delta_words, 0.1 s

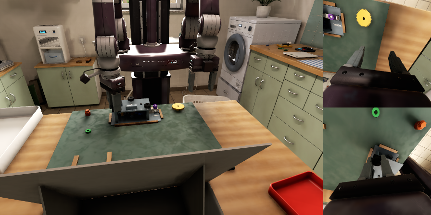R -175 357 634, 0 100 1, -67 0 74, 25. L 154 297 682, -2 100 0, 99 2 16, 70. Base. Camera 444, 0 49 87, 100 -1 0

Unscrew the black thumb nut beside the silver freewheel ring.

R right 0 ccw 27 close 6 L right 0 B500500500
